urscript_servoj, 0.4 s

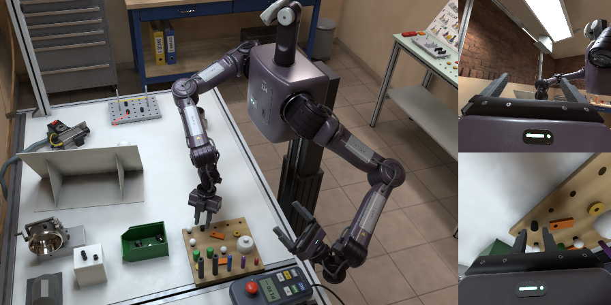R joints 77 -8 -103 77 -64 -20 127, 417 168 60, 19 18 -97, -70 71 0, 32. L joints 121 141 -132 96 -40 101 -146, 250 445 318, 45 -69 57, -84 -55 0, 110. Torso joints 858. Base. Camera 763 1129 1282, -32 -69 -65, -92 39 3
servoj([1.3398, -0.1408, -1.8027, 1.3371, -1.1130, -0.3445, 2.2223]) # right
rq_move(182) # right
servoj([2.1080, 2.4544, -2.3119, 1.6827, -0.6954, 1.7577, -2.5412]) # left
rq_move(0) # left
set_torso([0.858])
set_base([0.000, 0.000, 0.0000])

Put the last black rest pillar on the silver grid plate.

servoj([1.2970, -0.1498, -1.8370, 1.2919, -1.0618, -0.3598, 2.1827]) # right
set_base([0.000, 0.000, 0.0002])
